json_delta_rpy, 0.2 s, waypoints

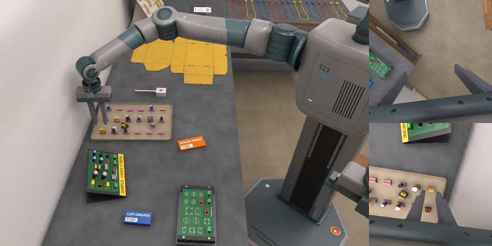R 559 -727 76, -1 1 -100, 69 -72 -1, 29. L 559 225 362, 0 0 -100, 0 100 0, 128. Base. Camera 1044 204 992, -53 -50 -68, -69 73 1

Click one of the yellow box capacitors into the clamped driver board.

{"right": {"position": {"x": 0.7, "y": -3.7, "z": -22.2}, "rotation": {"roll": -0.5, "pitch": -0.6, "yaw": -0.6}}, "left": {"position": {"x": -0.5, "y": 0.2, "z": 0.1}, "rotation": {"roll": -0.1, "pitch": 0.0, "yaw": 0.0}}, "base": {"forward": -0.1, "left": 0.0, "turn_left": 0.0}}
